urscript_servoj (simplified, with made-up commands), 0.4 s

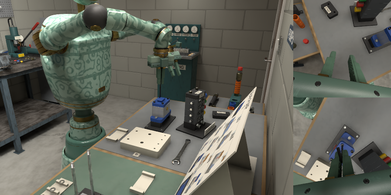R joints 119 10 -119 79 144 -86 126, 515 -43 193, -1 1 -100, 67 74 0, 5. L joints 106 54 -106 119 -127 59 24, 516 174 176, 48 -32 -82, -54 -84 0, 30. Torso joints 351. Base. Camera 908 -1000 506, -41 84 -35, 90 43 0
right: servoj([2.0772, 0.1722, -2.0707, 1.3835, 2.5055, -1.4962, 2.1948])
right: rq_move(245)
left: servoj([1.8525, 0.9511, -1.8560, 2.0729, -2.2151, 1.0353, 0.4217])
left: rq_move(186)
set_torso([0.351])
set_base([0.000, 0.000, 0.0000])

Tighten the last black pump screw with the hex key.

right: servoj([2.0392, 0.2070, -1.9775, 1.3932, 2.4593, -1.5781, 1.8973])
right: rq_move(255)
left: servoj([1.8522, 0.9499, -1.8562, 2.0720, -2.2148, 1.0355, 0.4219])
set_base([0.000, 0.000, 0.0006])
